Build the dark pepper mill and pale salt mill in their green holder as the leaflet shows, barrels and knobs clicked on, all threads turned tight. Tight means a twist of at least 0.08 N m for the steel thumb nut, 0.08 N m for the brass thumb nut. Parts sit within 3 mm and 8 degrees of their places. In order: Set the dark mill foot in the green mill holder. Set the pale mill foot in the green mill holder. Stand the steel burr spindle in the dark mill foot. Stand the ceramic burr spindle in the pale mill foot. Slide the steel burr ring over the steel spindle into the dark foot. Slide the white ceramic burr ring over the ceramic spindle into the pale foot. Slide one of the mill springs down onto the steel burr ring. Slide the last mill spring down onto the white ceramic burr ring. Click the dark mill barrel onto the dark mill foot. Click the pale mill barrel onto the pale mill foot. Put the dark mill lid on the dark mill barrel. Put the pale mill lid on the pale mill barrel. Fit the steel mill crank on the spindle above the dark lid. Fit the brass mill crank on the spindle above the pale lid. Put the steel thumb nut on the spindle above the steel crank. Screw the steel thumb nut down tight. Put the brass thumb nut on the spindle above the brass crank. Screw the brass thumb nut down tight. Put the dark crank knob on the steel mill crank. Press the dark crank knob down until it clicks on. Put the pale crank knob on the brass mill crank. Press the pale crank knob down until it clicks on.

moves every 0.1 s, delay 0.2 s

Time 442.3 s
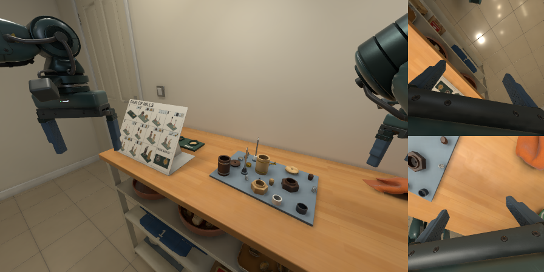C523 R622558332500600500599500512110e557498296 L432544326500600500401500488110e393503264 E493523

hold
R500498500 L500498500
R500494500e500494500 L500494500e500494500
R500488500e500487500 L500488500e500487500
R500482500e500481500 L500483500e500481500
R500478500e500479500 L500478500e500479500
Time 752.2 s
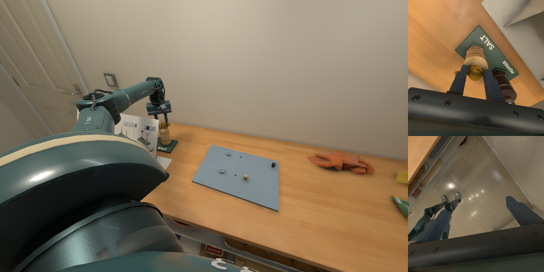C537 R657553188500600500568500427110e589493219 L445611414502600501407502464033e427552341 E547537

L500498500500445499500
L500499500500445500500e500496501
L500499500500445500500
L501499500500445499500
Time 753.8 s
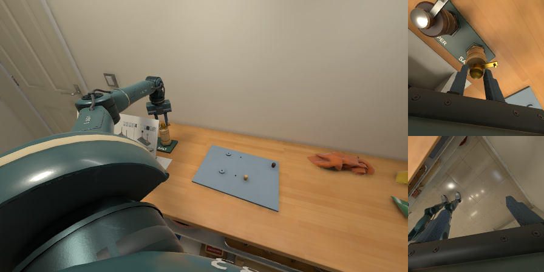C537 R657554188500600500568500427110e589493220 L445610415502600501592498540031e426552341 E547537

L500500500499445499500
L500501500499445500500
L500501500500445500500
L500500500500445500500
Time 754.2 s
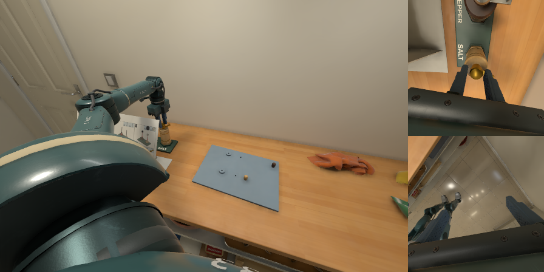C537 R657554188500600500568500427110e589493220 L445610415502600501535498594031e426552341 E547537

L500499500500445499500e499496500
L500500500500453499486
L500501500500490500500
L500502500500530501500
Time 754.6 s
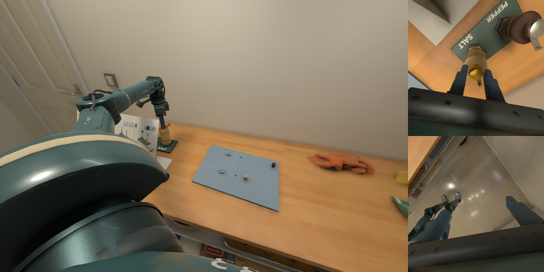C537 R657554188500600500568500427110e589493220 L445610415501600501457500590031e427551341 E547537

L500503500500550501500
L499504500500555501500
L499504500500556501492
L500505500500556501500
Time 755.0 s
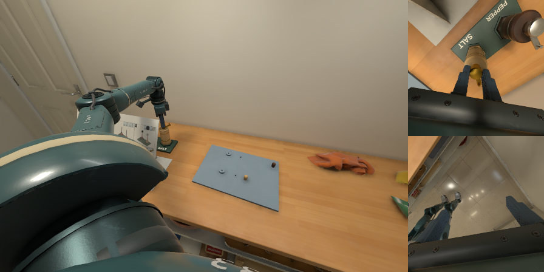C537 R657553188500600500568500427110e589493220 L445610415501600501476499597024e426551341 E547537

L500505501500556501500
L500505501499556501500
L499505500499556501500
L500505500500556501500
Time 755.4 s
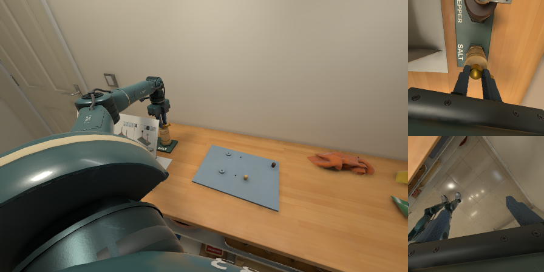C537 R657554188500600500568500427110e589493220 L445610415502600502553498585023e426551341 E547537

L499505500500556500500
L500505500500556500500
L500505500500556501500
L500505501500556501500
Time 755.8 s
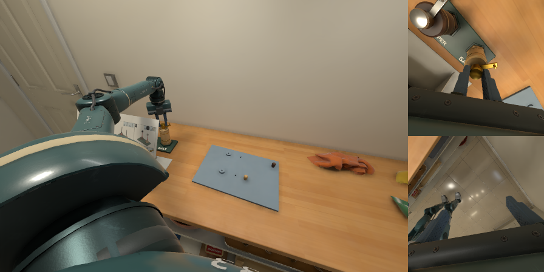C537 R657554188500600500568500427110e589493220 L445610415502600501598498521023e426551341 E547537

L500505501499556501500
L500505500500555501500
L499505500500556501500
L499505500500556501500
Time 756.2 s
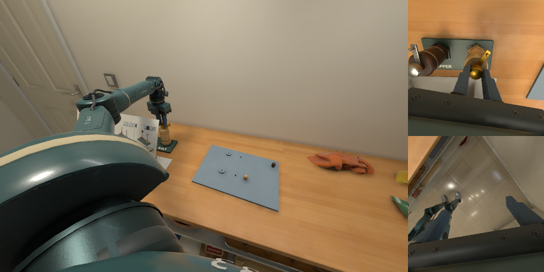C537 R657554188500600500568500427110e589493220 L445610415502600501583499444023e427552341 E547537

L499505500499556501500
L499505500500556501500
L500505500500556501500
L500505501500555501500e501498501
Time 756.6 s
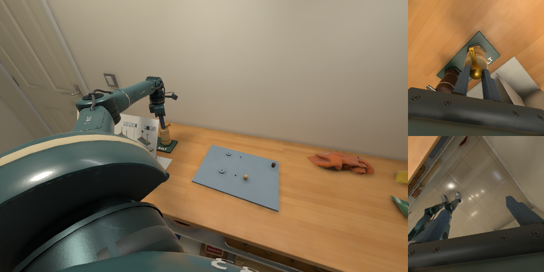C537 R657554188500600500568500427110e589493220 L445610415502600501518501402023e427552341 E547537

L500505501499556501500
L499505501500556501500
L499505500500556501500
L499505500500552501500
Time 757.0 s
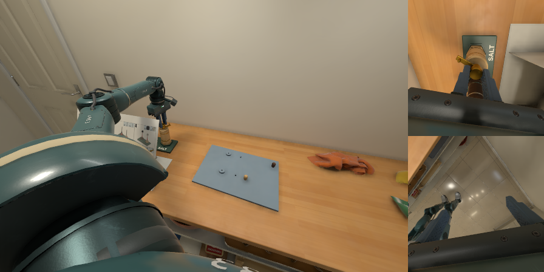C537 R657554188500600500568500427110e589493220 L445610415502600501442502419023e427551342 E547537

L500505500499534500500
hold
hold
L500505501500501501500
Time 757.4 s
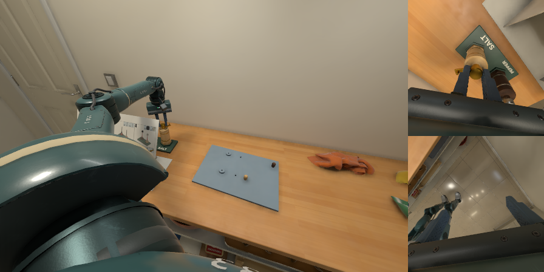C537 R657553188500600500568500427110e589493220 L445610415502600501404502473023e427551341 E547537

hold
hold
L499504500500478500510
L499503500500455499507
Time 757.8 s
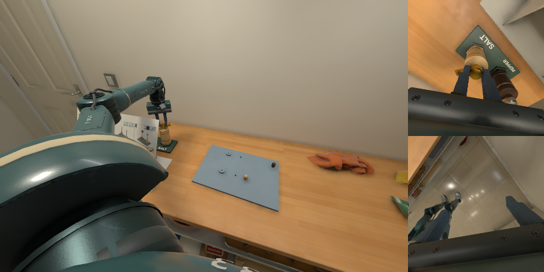C537 R657553188500600500568500427110e588493220 L445610415501600501403502475023e427551342 E547537

L500501501500445499500
L500498500500445500500
L501498500500445500500
L500498500500444499500
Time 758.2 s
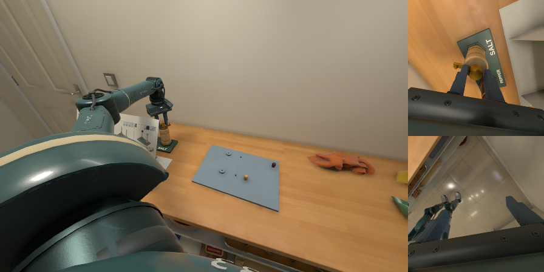C537 R657553188500600500568500427110e589493219 L445611415502600501435502424030e427552341 E547537

L500498500500444499500
L500498500500444499500
L500498500500445499500
L500499500500445500500
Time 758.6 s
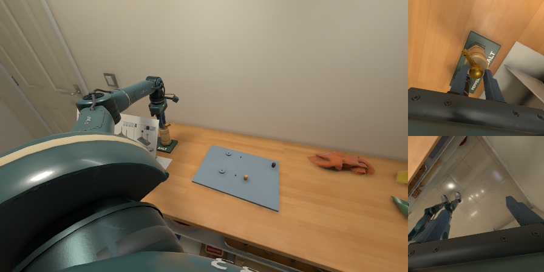C537 R657553188500600500568500427110e589493219 L445610415502600501501501400030e427552341 E547537

L500499500500444500500
L501498500500444499500
L500498500500445499500e499497500
L500498500500445500500
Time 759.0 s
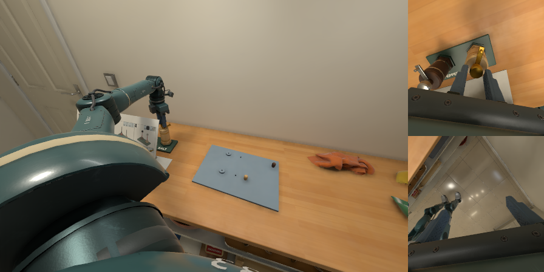C537 R657553188500600500568500427110e589493219 L445610415501600501573500432030e427552341 E547537

L500498501500444500500
L500498500500444499500
L500499500500445499500
L500498500500445499500
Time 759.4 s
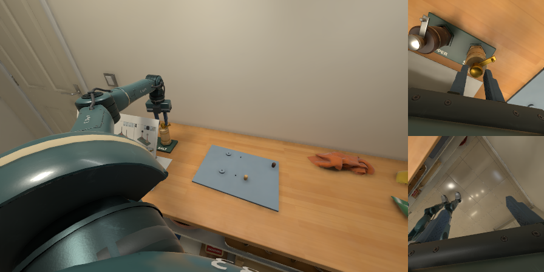C537 R657553188500600500568500427110e589493220 L445608415501600501599499516030e426551341 E547537

L500499500500444500500
L500500500499444500500
L500501500499445499500
L500500500500448499500
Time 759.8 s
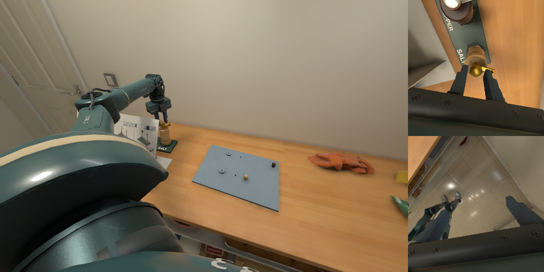C537 R657553188500600500568500427110e589493219 L445608415501600501564498577030e426551341 E547537

L500500500500467500500
L500500500500487500500
hold
hold
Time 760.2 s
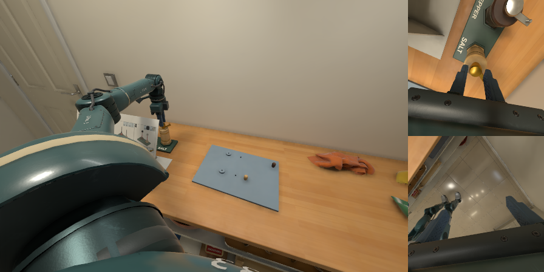C537 R657553188500600500568500427110e589493220 L445608415502600501502499600030e427551341 E547537

L500500500500501500492
hold
hold
hold
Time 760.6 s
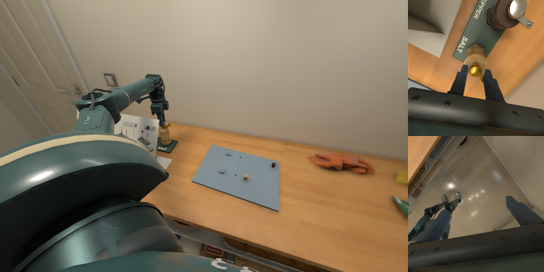C537 R657553188500600500568500427110e589493219 L445608415502600501500499600026e427551341 E547537

hold
L500503500
L500505500
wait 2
L500504500500500501496
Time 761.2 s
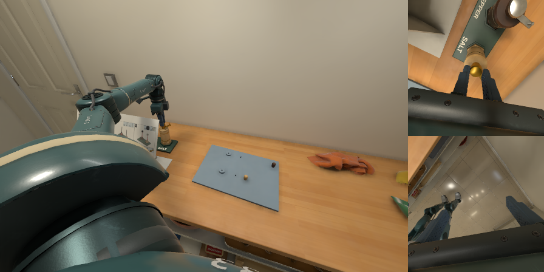C537 R657553188500600500568500427110e589493220 L445608415502600501500499600023e427551341 E547537

hold
L499504500
hold
hold
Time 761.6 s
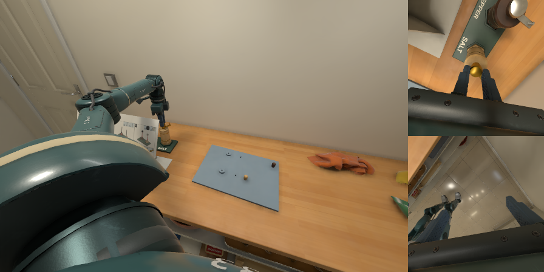C537 R657554188500600500568500427110e589493220 L445608415501600502500498600023e426551341 E547537

L500507501
L500510500
hold
L499510501499500500500
hold
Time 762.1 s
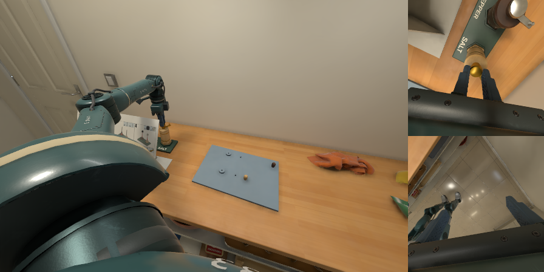C537 R657554188500600500568500427110e588493220 L445608415501600502500498600023e426552342 E547537

hold
hold
L499517501499500501490
L499522502499504501500
